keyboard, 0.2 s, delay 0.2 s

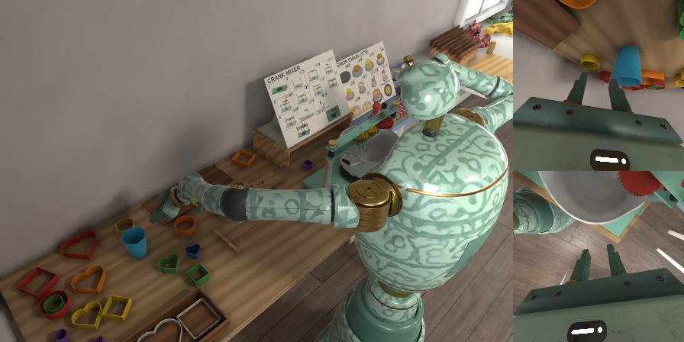R 620 824 1277, -1 100 -1, 5 1 100, 31. L -343 1002 947, -70 71 9, -14 -1 -99, 40. Base. Camera 1943, 0 65 76, 100 0 0

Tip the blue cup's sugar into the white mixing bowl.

B 4 30 0.0
